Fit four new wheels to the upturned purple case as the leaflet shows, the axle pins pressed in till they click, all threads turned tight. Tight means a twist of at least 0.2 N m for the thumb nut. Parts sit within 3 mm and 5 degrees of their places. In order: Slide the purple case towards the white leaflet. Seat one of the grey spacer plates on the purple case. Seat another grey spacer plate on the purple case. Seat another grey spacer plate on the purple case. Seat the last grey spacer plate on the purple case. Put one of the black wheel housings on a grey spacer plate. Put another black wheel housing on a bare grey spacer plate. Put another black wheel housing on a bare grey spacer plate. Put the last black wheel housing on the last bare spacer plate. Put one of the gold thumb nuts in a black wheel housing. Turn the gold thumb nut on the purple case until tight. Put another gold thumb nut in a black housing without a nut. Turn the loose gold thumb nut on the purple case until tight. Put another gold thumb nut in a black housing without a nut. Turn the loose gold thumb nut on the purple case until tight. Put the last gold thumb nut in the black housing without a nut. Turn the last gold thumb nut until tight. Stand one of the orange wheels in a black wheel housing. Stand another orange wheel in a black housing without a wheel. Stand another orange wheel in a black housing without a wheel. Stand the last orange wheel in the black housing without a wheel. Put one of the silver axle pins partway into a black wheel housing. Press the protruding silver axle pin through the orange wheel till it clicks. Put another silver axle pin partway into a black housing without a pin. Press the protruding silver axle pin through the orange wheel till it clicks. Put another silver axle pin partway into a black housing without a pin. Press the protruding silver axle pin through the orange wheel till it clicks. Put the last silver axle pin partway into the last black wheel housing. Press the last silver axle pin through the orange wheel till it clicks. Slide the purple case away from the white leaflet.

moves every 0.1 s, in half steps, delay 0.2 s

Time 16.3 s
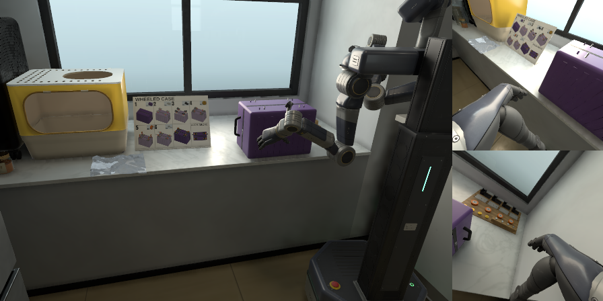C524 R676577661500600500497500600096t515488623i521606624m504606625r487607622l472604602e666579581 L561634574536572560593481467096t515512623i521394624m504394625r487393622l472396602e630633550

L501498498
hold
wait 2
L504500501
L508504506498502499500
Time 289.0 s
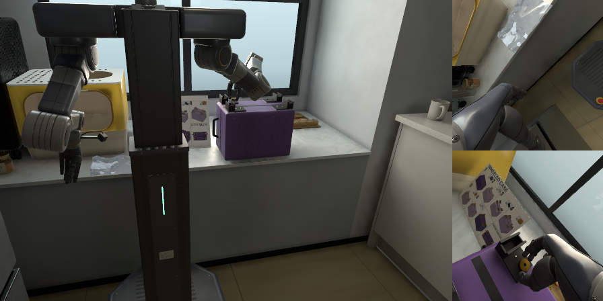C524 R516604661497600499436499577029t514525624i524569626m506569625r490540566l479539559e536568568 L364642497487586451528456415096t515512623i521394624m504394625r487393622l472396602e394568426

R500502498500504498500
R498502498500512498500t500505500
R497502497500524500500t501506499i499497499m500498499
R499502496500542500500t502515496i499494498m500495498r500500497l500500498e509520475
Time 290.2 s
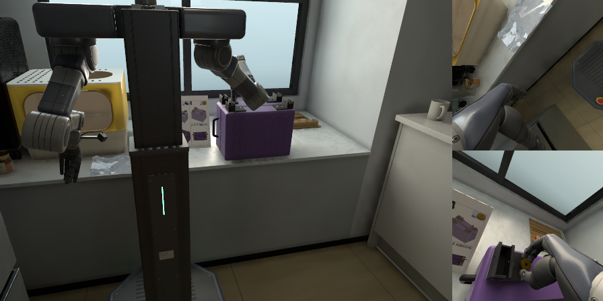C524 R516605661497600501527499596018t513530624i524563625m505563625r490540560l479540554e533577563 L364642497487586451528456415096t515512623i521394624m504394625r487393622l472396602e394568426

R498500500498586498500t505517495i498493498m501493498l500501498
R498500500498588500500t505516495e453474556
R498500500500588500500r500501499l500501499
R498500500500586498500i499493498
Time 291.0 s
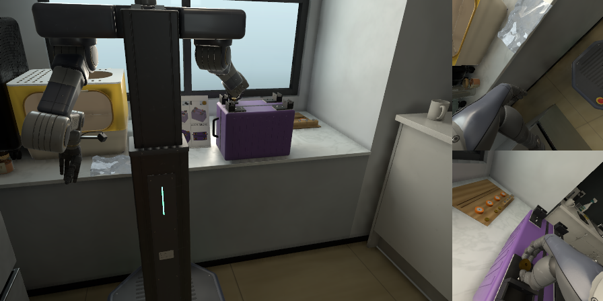C524 R516605661500600503600500503019t513529624i523563625m506564625r490543556l478542551e510566584 L364642497487586451528456415096t515512623i521394624m504394625r487393622l472396602e394568426

R498500500500540500500t505516495m500493497
R498500500500522500500
hold
Rt505518495i499492498m500491497
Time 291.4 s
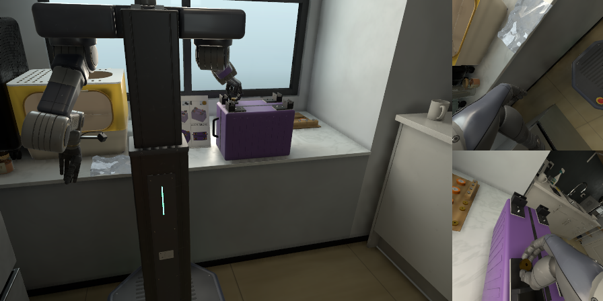C524 R516605661502600503596499471019t514530624i523563625m506564625r490543556l478542551e500556590 L364642497487586451528456415096t515512623i521394624m504394625r487393622l472396602e394568426

Rt505519494i499491497m500490496
Rt504516496i499492498m500492497
R500498500498498502500t502506499i499497499m500497499
R500496500498496502500t500499500i500501500m500501500
R500494500500490500500t500498500i500502500m500502500
R502490500500482500500t500497500i500503500m500503500
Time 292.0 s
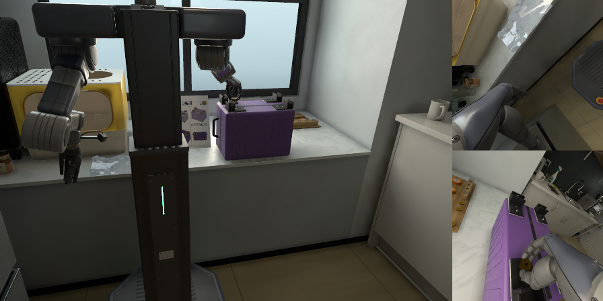C524 R516605661501600502596499471021t513529624i523564625m506565625r490543556l478542551e500555590 L364642497487586451528456415096t515512623i521394624m504394625r487393622l472396602e394568426

R502490498498460502500i500503500e546536477
R501492496498436502500i500502500e567554460
R501498494500420500500t501499500i500501500r500499502l500499501e573560449
R501498496500414500500
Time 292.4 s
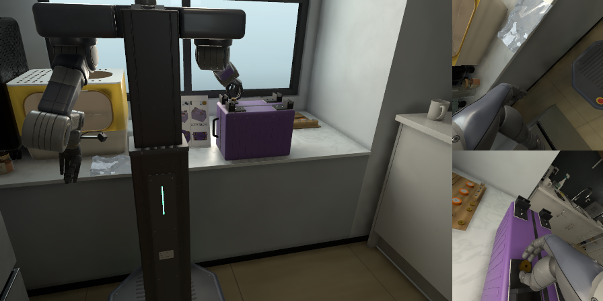C524 R516603662501600502600499493026t513526624i524567625m506568625r490543556l478542551e510564585 L364642497487586451528456415096t515512623i521394624m504394625r487393622l472396602e394568426

R499500496500410500500l500499501
R497502497500410502500r500500502l500500501
R497502497500410502500l501500502e557528442
R498502498500410500500i500501500r500498503
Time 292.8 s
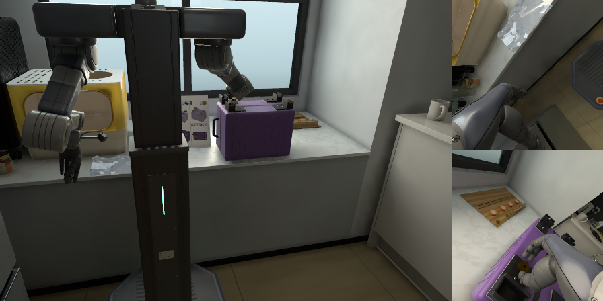C524 R516603661499600502583499555028t514525624i524568625m506568625r490542558l478541552e523574572 L364642497487586451528456415096t515512623i521394624m504394625r487393622l472396602e394568426

R500502498500410500500t501500500m501501500r500498504l501498503
R500502498500410502500l501498503e537502465
R502498498500410502500t501499500l501499503
R502496500500410502500r500500502
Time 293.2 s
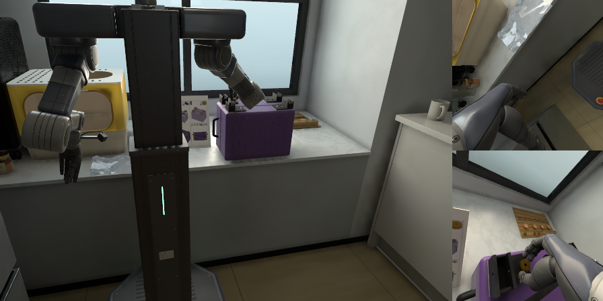C524 R516604661498600500530500595028t515525624i524569625m506569625r490540562l478539555e533577563 L364642497487586451528456415096t515512623i521394624m504394625r487393622l472396602e394568426

R502496500500410502500r500500502l500500502
R502496500500414502500r500500502
R500496500501430504500r500500502l500500502
R498496500502450502500
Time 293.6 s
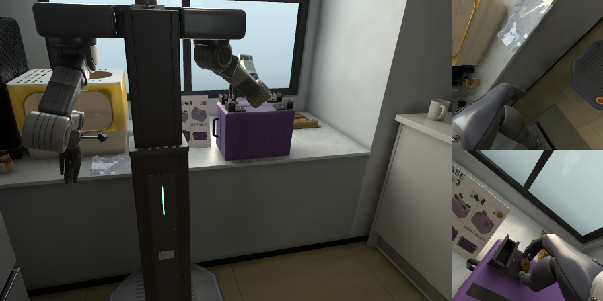C524 R516604661498600499464501593029t515525624i524569625m507569625r490540564l479539558e536571564 L364642497487586451528456415096t515512623i521394624m504394625r487393622l472396602e394568426

R498498498502472500500
hold
hold
Rt500503500i500497500m500497500
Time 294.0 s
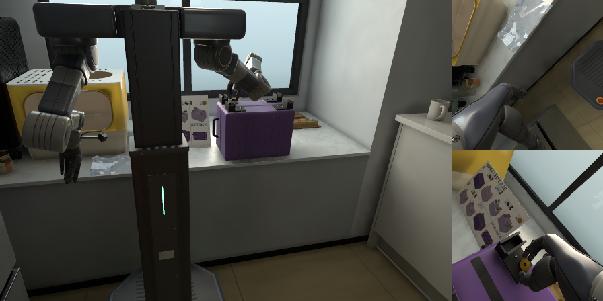C524 R516604661498600499436500577029t515525624i524569625m507569625r490540566l479539559e536568568 L364642497487586451528456415096t515512623i521394624m504394625r487393622l472396602e394568426

R500500498500504500500t500504500i500496500m500495500
R500500498500514500500t500504500i500496500m500495500e506504490
R499500496500524500500t500501500i500499500m500499500
R499500496500540500500t500506499i500498500m500499499r500501499
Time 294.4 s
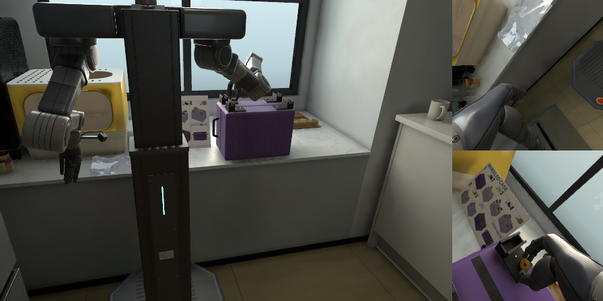C524 R516604661498600499438500579024t515527624i524566625m506565625r490540566l479539559e536569567 L364642497487586451528456415096t515512623i521394624m504394625r487393622l472396602e394568426

R500500498500556500500t501514496i499494498m499494497r500500497l500501498
R500498498500564500500t503522493i499490497m499490496l501500497
R498498498500568500500t503520493r500500497l501501497
R498498498500570500500t503521493i498489496m500490496r500500497l501501498e492514493
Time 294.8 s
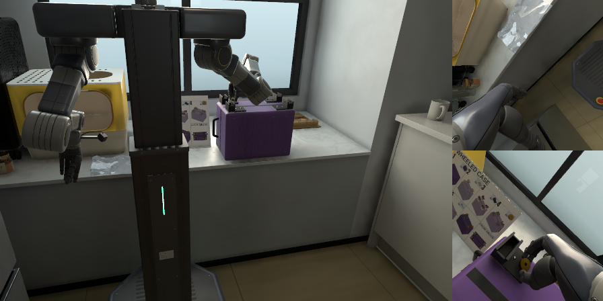C524 R516605661497600499468500595020t514529624i524565625m506564624r490540564l478539558e536574562 L364642497487586451528456415096t515512623i521394624m504394625r487393622l472396602e394568426

R496498499500570500500i498489497r500500497l501500498
R496498499500572500500r500500497l500500498
R496498499500576500500m500491497l500500498
R496498501500582500500t504521493r500501497l500500498
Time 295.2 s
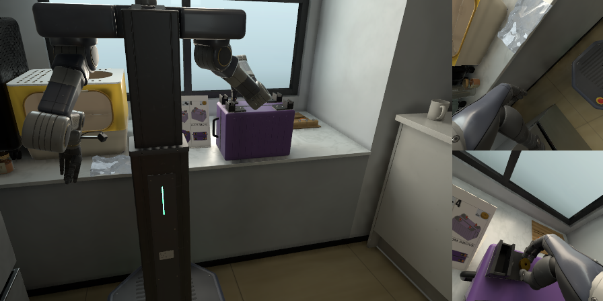C524 R516605661497600501520500598019t514530624i524564625m506563624r490540561l479540555e533576563 L364642497487586451528456415096t515512623i521394624m504394625r487393622l472396602e394568426

R496498501500586498500e459482548
R498498500500586498500t504519494i498491497m499492497r500501498l500501498
R498498500500586498500t504518494i498492497
R498498500500588500500t504517495m500493498r500501499
